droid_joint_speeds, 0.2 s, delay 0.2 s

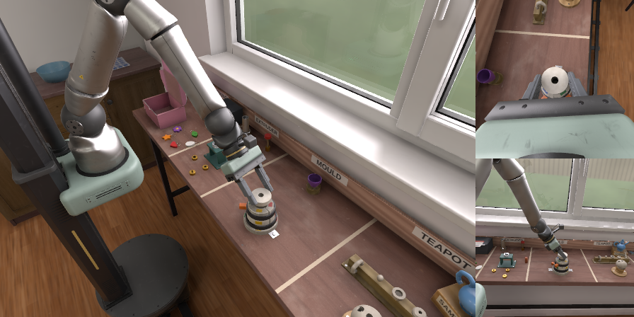R joints 39 28 -8 125 -109 18 -41, 351 -435 113, 12 -63 -77, -98 -19 0, 53. Torso joints 494. Base. Camera 19 -872 689, 40 66 -63, 83 -56 -5

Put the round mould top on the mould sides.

[0.09, 0.08, 0.11, 0.01, -0.26, 0.10, 0.32, 0.61, 0.000, 0.000, 0.000, 0.00]
